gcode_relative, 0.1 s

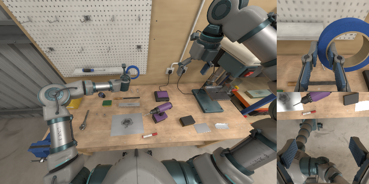R 376 -254 608, 0 0 -100, 0 -100 0, 96. L 676 51 390, 94 -5 -32, -5 -100 0, 19. Base. Camera 68 -6 871, 64 -4 -77, -6 -100 0

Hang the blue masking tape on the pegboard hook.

T2 G91 G1 X4.9 Y-3.8 Z10.1 A-0.2 B-3.8 C-0.4 S0.0
